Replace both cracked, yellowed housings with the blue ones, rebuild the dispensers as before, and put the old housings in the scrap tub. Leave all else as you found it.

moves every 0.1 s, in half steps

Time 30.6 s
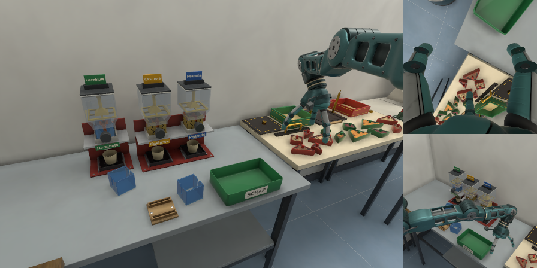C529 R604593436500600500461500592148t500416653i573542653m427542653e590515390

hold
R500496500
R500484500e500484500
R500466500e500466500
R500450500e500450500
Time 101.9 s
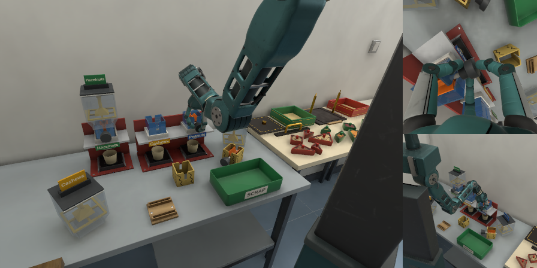C529 R501607460499600503441501420030t500476652i519511651m479512652e522559386

Rt500497500i503501500m498501500
hold
Rt500498500i503502500m498501500
Rt500498500i503502501m498501500
R500496500t500496501i505503502m496502501
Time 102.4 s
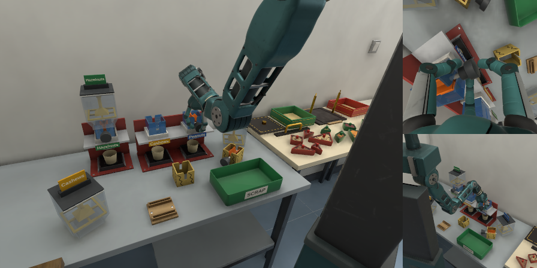C529 R501607460499600503441501420038t500472652i523513651m477514652e522559386

R500480500t500492501i508504502m493504501
R500462500
R503450497500504500500
R512452496500508500500i502501500
R530462489500518500500m499501500
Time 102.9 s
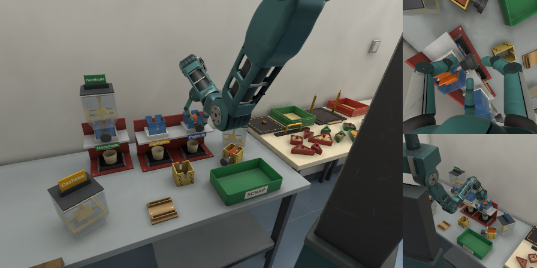C529 R503597459499600503437502422053t500465653i530517653m470517653e521558387

R547476482498526501500
R556488481498534501500
R557494482497538500500
R555504482497540500500
R550514483497540500500
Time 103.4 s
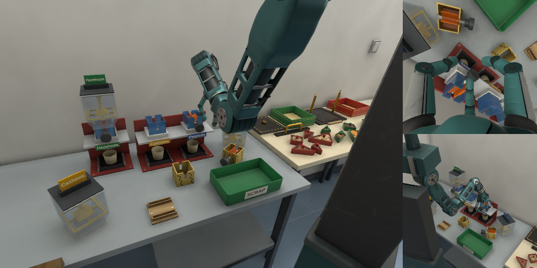C529 R517596455499600502416500446053t500465653i530517653m470518653e525559386

R543528483497540500500
R536540487499538498500
R530550489499538498500
R525556490499538498500
R522560490497540500500
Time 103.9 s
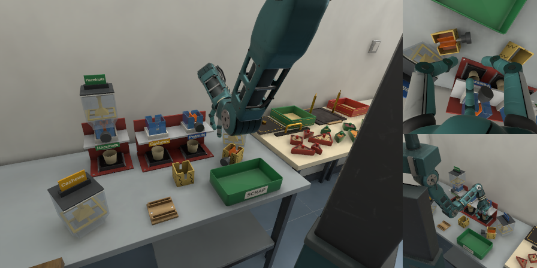C529 R525607451500600501403500478054t500465653i530517653m470518653e528560385

R521564488497540500500
R524568488500538500500
R524568488500536500500
R521558488500528500500
R517542492500520500500
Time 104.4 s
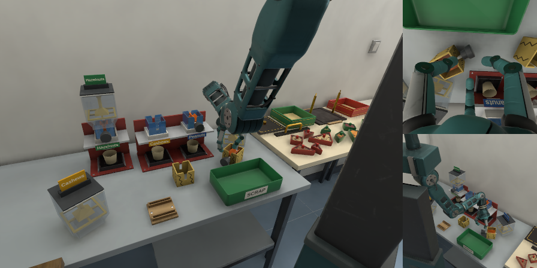C529 R531624448500600500400500508054t500465653i530517653m470518653e530560386

R511524494
R503508497500504500500
hold
hold
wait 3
R501512502
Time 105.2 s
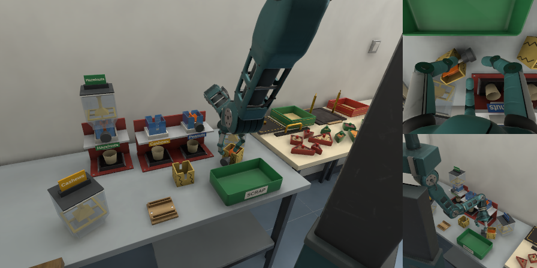C529 R532626448500600500401500511054t500465653i530517653m470518653e530560386

R501526502
R501542502
R500552500t500503500i497498500m503499500
R500554500t500503499i496498499m503498499
R500548500t500509497i489493496m511494496
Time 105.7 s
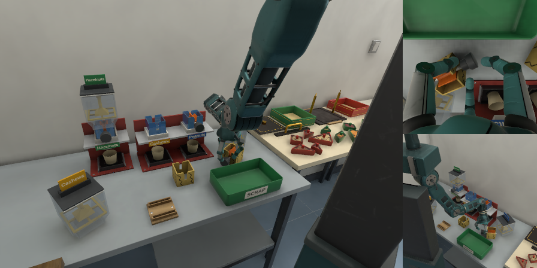C529 R532636448500600500401500511049t500467653i528516653m471517652e530559389

R500538500t500503500i498499500m503498500
R500528500t500506499i493496498m507496498
R500514500t500498502i503502502m497501502
Rt500499501
hold
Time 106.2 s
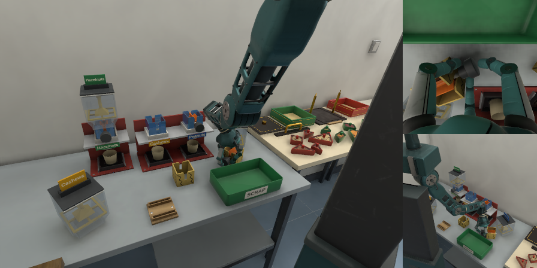C529 R532642448500600500401500511040t500471652i524514652m476514652e529558391

Rt500502500i498499501m501499501
Rt500508500i492496500m507496500
Rt500512500i489494500m510494500
Rt500504500i497499499m503498500
Rt500505497i493496496m508496496
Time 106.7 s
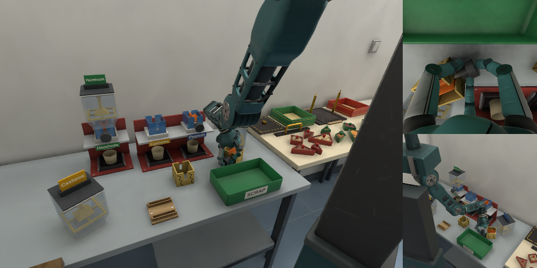C529 R532642448500600500401500511029t500477653i519511653m479512653e529558391

Rt500512493i484491490m517490490
Rt500519490i477487486m524486485
Rt500518491i479488488m522487487
R500498500
R500490500i481489489
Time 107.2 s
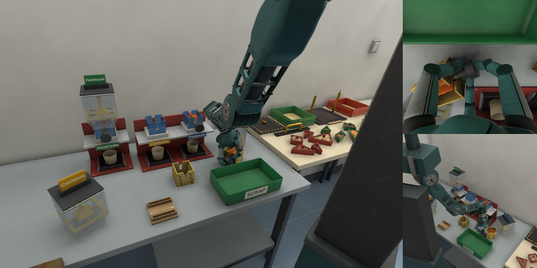C529 R532642448500600500401500511025t500478651i517510651m481511651e529558391

R500480500t500517492
R500464503499498498500
R500448500
R500438500
R499438498
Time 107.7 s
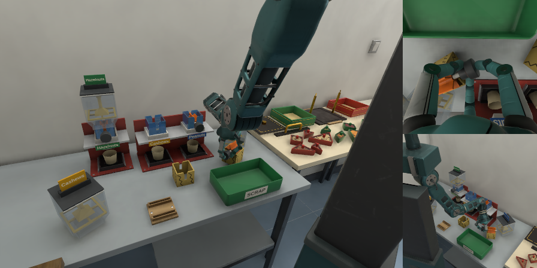C529 R532632448500600500401500510025t500478651i517510651m481511651e530559388

R500446500
R499460498
R500476500
hold
hold
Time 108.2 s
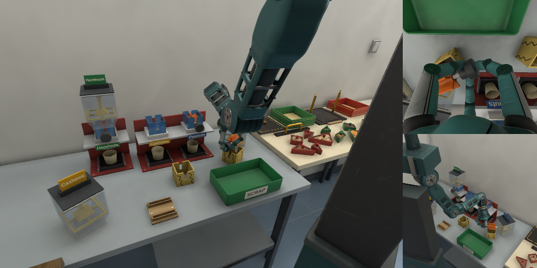C529 R532623448500600499401500510025t500478651i517510651m481511651e530560386

hold
Rm521486487
R493494495502498499500m521486487
R484486487502494499500m521486487
R465482469500486500500m521486487
R443482451500476500500m521486487
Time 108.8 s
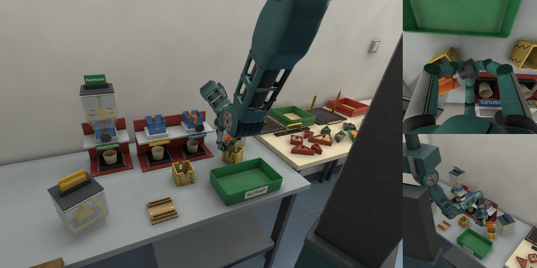C529 R527621444501600500400501504025t500478651i517510651m481511651e530561383

R427486438500468500500m521486487
R422490435501464502500t500517491m521486487
R423490439500462500500m521486487
R425490445500462500500m521486487
R427492448498462501500m521486487
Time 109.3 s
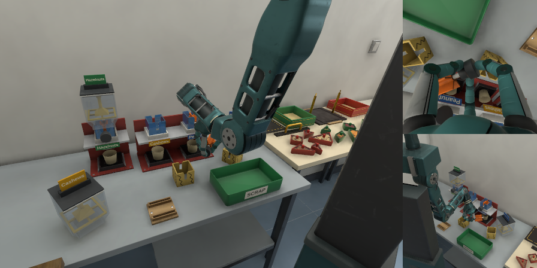C529 R507618428501600501404501471025t500479651i517510651m481511651e528565370

R429492449498462501500i482489490m521485488
R430490451498462501500i482489490m521485487
R430488454501462502500i482489490m521485487
R431486455501462502500i482489490m520485487
R429486457500460500500i482489490m520485487
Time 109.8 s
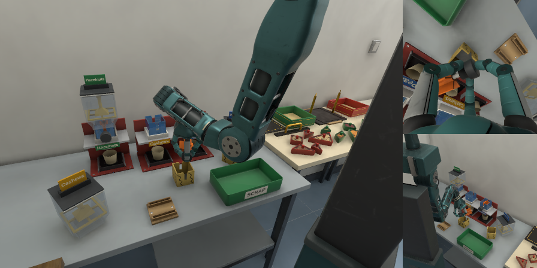C529 R489615416501600501420501440025t500479651i517510651m481511651e526565364

R426484459498462501500i482489490m520485487
R425480460498462501500i482489490m520485487
R419474463500462500500i482489490m520485487
R413470465501462502500i482489490m520485487
R411462472501464502500i482489490m520485487
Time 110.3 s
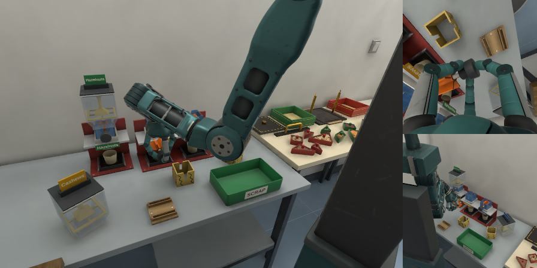C529 R468609406500600502445501417025t500479651i517510651m481511651e518564364

R409452483500468500500i482489490m520485487
R417440508500476500500i482489490m520485487
R433430538i482489490m520485487
R462430564i482489490m520484487
R488436584501506502500i482489490m520484487
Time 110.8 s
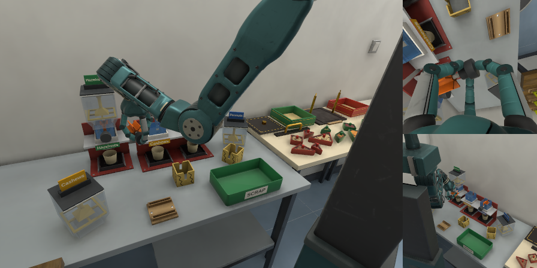C529 R452593414501600502456502410025t500479651i517510651m481511651e502557370

R512446595501512502500i482489490m520484487
R527456601501516502500i482489490m520484487
R538472598501518502500i483489490m520484487
R542488594501518502500i483489490m520484487
R537504575501514502500i483488490m520484487
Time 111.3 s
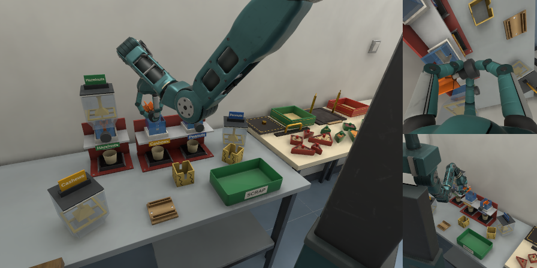C529 R460585439500600502444501417025t500479651i517510651m481511651e498551384

R524518550501510502500i483488491m520484487
R514522524i483488491m520484487
R505512509502502499500i483488491m520484487
Ri483488490m520484487
R499500498i483488490m520484487
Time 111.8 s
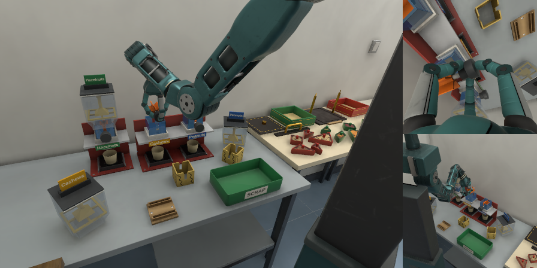C529 R462588444500600502441502419025t500479651i517510651m481511651e500550387

Ri483488490m520484487
Ri483488490m520483487
Ri483488490m520483487
R502504499i483488490m520483487
R500516497499500498500i483488490m520483487
R499526498i483488490m520483487
